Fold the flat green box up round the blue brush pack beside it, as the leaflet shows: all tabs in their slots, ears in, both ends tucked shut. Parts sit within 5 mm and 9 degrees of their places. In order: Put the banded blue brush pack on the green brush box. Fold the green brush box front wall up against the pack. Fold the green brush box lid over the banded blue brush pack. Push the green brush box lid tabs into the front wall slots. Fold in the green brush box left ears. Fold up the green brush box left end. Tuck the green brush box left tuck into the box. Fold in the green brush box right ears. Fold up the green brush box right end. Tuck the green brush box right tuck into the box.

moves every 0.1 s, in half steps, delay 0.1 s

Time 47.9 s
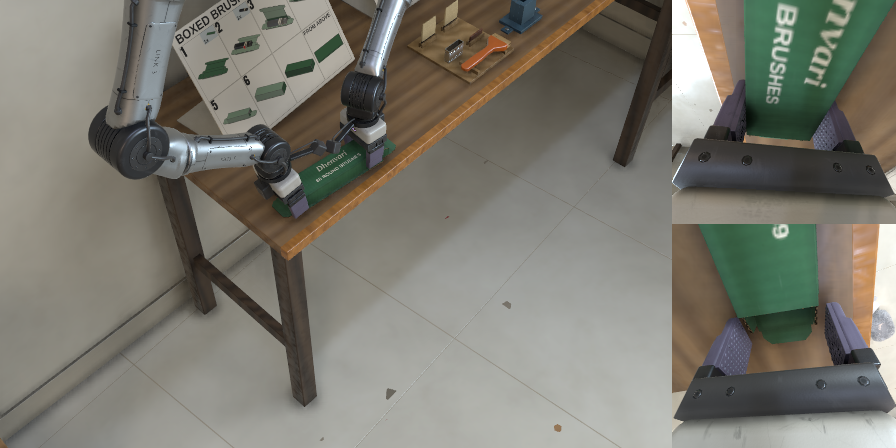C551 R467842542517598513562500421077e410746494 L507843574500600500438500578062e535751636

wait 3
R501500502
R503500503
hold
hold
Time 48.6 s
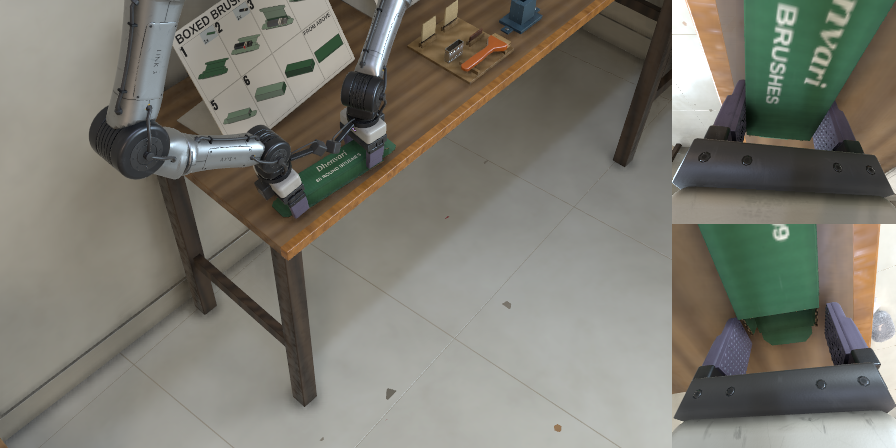C551 R467842542517598513562500421077e410747495 L507843574500600500438500578062e535751636

hold
R500502500503500495460
R500502500508500491460
R499502498509500489460
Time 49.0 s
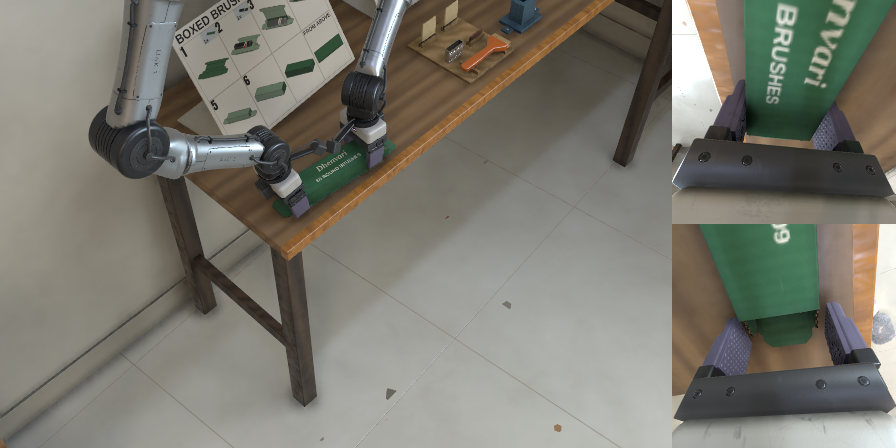C551 R467843542520597515562500421074e410746494 L507843574500600500438500578062e535751636

R500502497510500487460
R500504497510500487460
R499502498511500488490
R503502500511500488468
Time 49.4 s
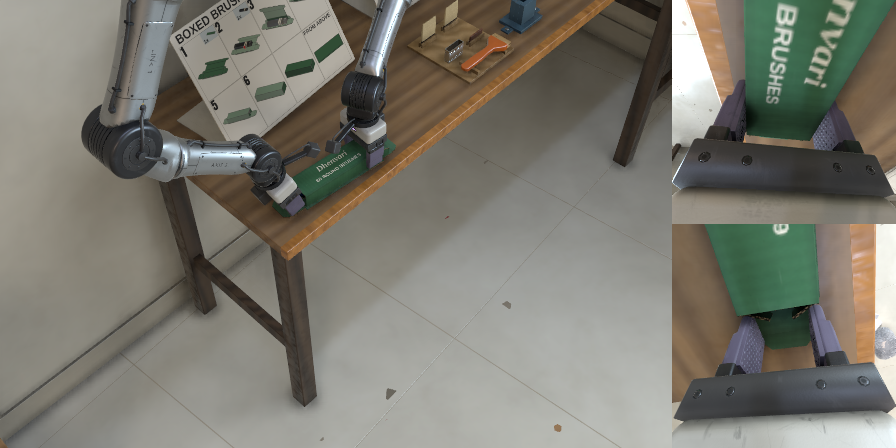C551 R467843542527594521562500421043e408745493 L507843574500600500437500578062e535751636

R501502502508500488500
R501502502505500493500
hold
R507500502
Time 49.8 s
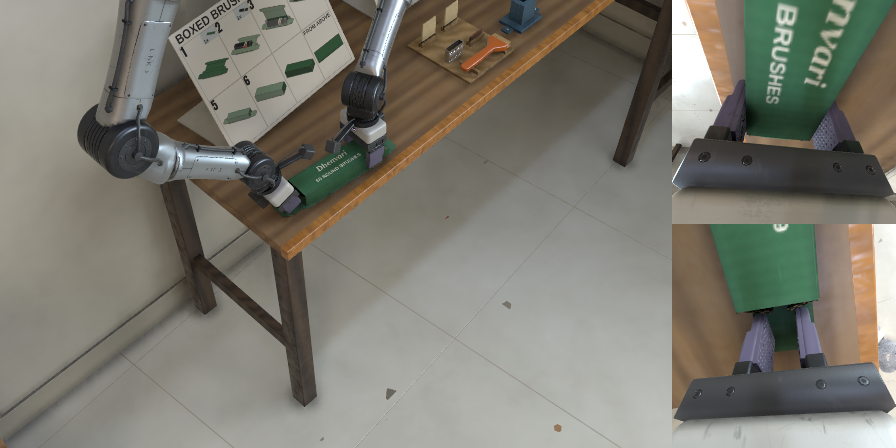C551 R467844542533591526562500421021e407744493 L507843574500600500438500578062e535751636

R509500508
R511500509
R509498508
R500492500499496496500
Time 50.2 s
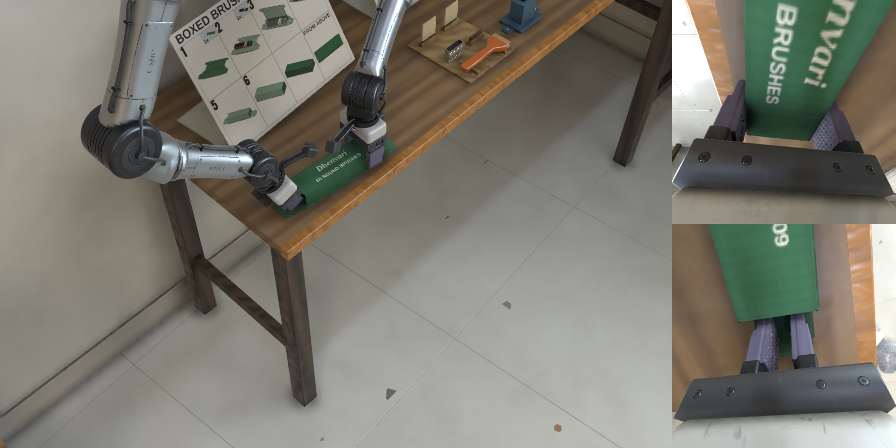C551 R469843543533591526562500421016e408745494 L507843574500600500438500578062e535751636

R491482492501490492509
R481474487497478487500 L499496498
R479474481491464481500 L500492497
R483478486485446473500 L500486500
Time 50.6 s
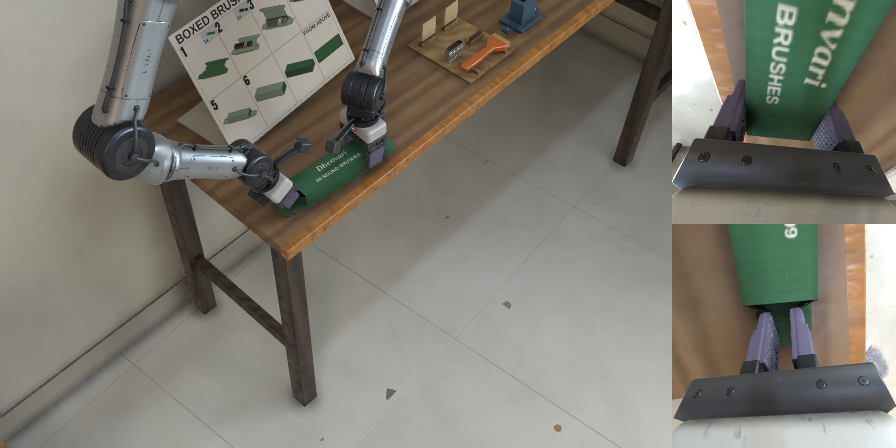C551 R466839541537588529573492432020e405741489 L507843574500600500438500578062e535751636

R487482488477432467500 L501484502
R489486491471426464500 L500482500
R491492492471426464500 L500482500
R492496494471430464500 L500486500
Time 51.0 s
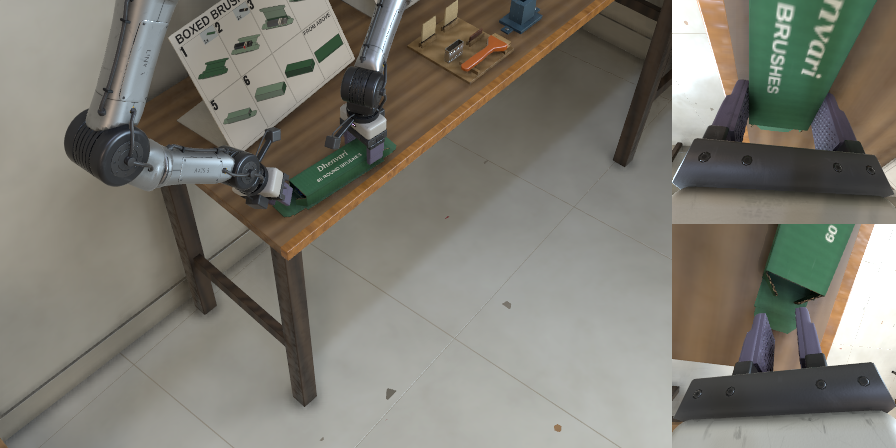C551 R463836539542585533590466473025e405738483 L507840574500600500438500578063e535751637

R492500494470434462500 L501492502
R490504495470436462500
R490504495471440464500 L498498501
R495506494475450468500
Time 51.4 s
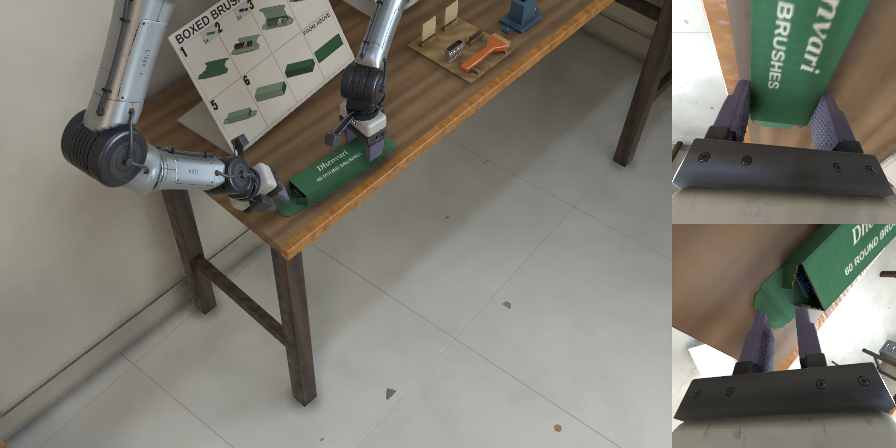C551 R462836538548580537578442525025e405737482 L507838574500600500438500578062e535750638

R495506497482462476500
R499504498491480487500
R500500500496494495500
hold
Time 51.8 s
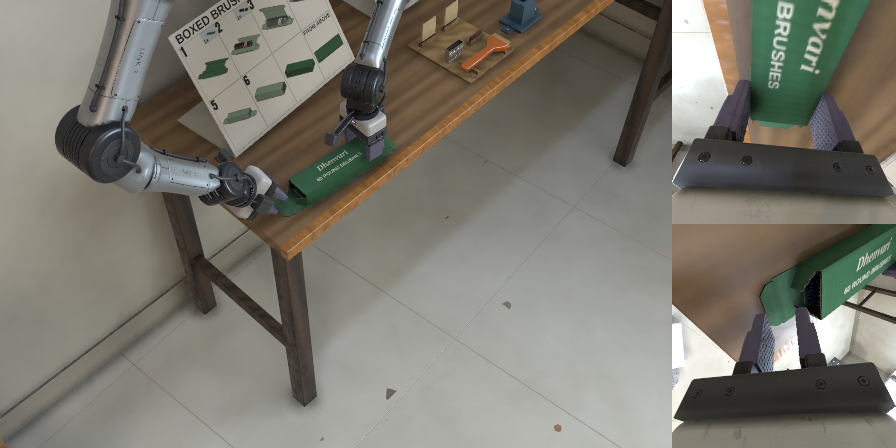C551 R461837537550577540560436548025e402737484 L507838574500600500438500578062e535750638

hold
L500498500500500500514
L500498500500500500510
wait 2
L500500500
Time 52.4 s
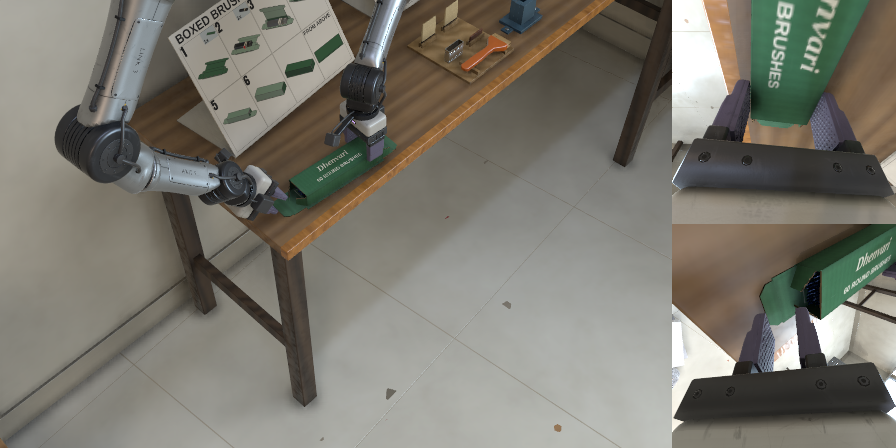C551 R461837537550577540560436548025e402737484 L507838574501600500438500578072e535750638

hold
hold
L500506500
L499512498
L499518498498500501500
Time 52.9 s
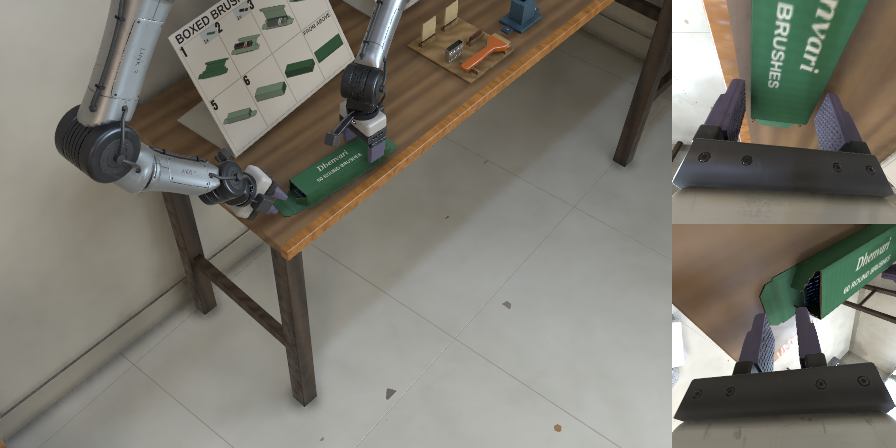C551 R461837537550577540560436548025e402737484 L507839574501600500438500578072e535750638

L499520498
L499518498
L497514497
L499508498
